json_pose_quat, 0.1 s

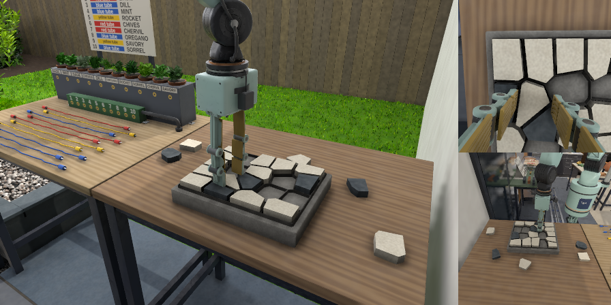R 557 -463 87, 0 0 -100, 99 -14 0, 58. Camera -16 -826 472, 76 48 -44, 53 -85 -2
{"arm": {"position": [0.557, -0.463, 0.087], "rotation": [0.002, -0.755, -0.656, -0.002], "gripper": 0.058}}

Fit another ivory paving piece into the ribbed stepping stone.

{"arm": {"position": [0.560, -0.464, 0.095], "rotation": [0.001, -0.755, -0.656, -0.002], "gripper": 0.067}}
